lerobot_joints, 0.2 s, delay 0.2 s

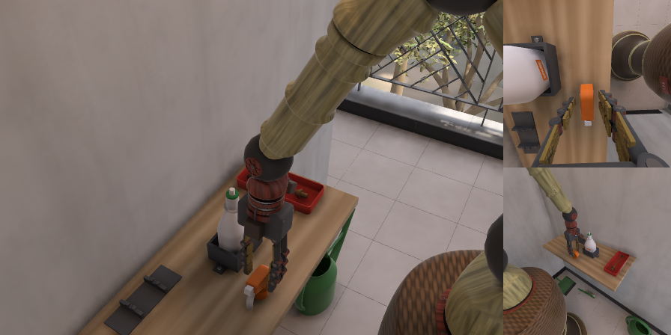R joints 17 -1 45 109 12 28 -98, 433 -96 927, 3 9 -100, -94 35 0, 50. Torso joints 261. Base. Camera 316 489 1715, 17 -74 -65, -98 -20 -2
{"j1.pos": 17.3, "j2.pos": -1.4, "j3.pos": 44.6, "j4.pos": 108.9, "j5.pos": 12.3, "j6.pos": 28.0, "j7.pos": -97.9, "grip.pos": 38, "t1.pos": 261.4, "forward.pos": 0.0, "left.pos": 0.0, "turn_left.pos": 0.0}

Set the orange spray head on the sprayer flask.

{"j1.pos": 17.3, "j2.pos": -0.9, "j3.pos": 45.4, "j4.pos": 108.7, "j5.pos": 13.0, "j6.pos": 26.6, "j7.pos": -98.5, "grip.pos": 38, "t1.pos": 261.5, "forward.pos": -0.1, "left.pos": -0.1, "turn_left.pos": 0.0}
